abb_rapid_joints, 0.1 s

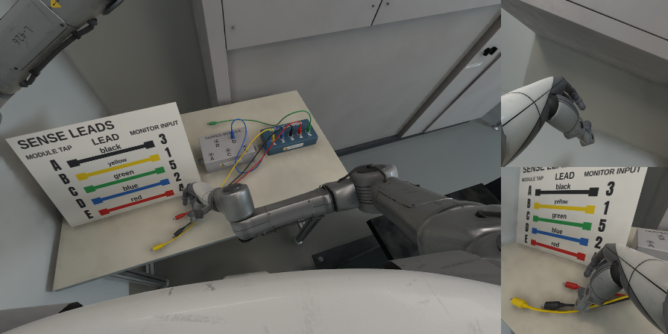R joints 38 23 -91 108 -5 -48 109, 401 162 28, -20 54 -82, 94 35 0, 13, tips 16 30 123, 18 72 124, 6 47 80, -11 44 72. L joints 65 47 -38 119 11 -103 33, 704 250 549, 51 50 -70, -85 18 -49, 13, tips 16 -30 122, 18 -71 124, 6 -47 80, -11 -44 71. Torso joints 862. Base. Head -7 58. Camera 125 -7 696, 52 -6 -85, -12 -99 0
T_ROB_R: MoveAbsJ [38.4,23.0,-91.2,107.5,-5.2,-48.2,109.1], vmax, fine, tool0;
T_ROB_R: g_MoveTo 13.1;
T_ROB_R: Set_thumb [16.3,30.2,122.5];
T_ROB_R: Set_index [17.6,71.9,123.6];
T_ROB_R: Set_middle [6.3,47.3,80.1];
T_ROB_R: Set_ring [-10.7,43.9,71.7];
T_ROB_L: MoveAbsJ [64.6,46.5,-38.2,118.8,10.6,-103.0,33.2], vmax, fine, tool0;
T_ROB_L: g_MoveTo 13.4;
T_ROB_L: Set_thumb [16.2,-29.5,122.0];
T_ROB_L: Set_index [18.2,-71.2,123.6];
T_ROB_L: Set_middle [6.3,-47.0,80.2];
T_ROB_L: Set_ring [-10.7,-43.6,71.1];
Set_torso [862.5];
Set_base [0.0,0.0,0.0];
Set_head [-6.7,58.0];

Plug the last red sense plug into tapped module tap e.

T_ROB_R: MoveAbsJ [38.4,22.3,-91.2,106.8,-4.6,-48.2,109.1], vmax, fine, tool0;
T_ROB_R: g_MoveTo 13.6;
T_ROB_R: Set_thumb [16.1,30.3,122.5];
T_ROB_R: Set_index [17.2,72.0,123.6];
T_ROB_R: Set_middle [6.1,47.3,80.3];
T_ROB_R: Set_ring [-10.7,43.9,71.8];
T_ROB_L: g_MoveTo 13.5;
T_ROB_L: Set_thumb [16.4,-28.9,122.0];
T_ROB_L: Set_index [18.1,-71.1,123.6];
T_ROB_L: Set_middle [6.7,-47.1,80.0];
T_ROB_L: Set_ring [-10.8,-44.2,70.7];
Set_base [0.0,0.1,0.0];
Set_head [-6.6,58.0];
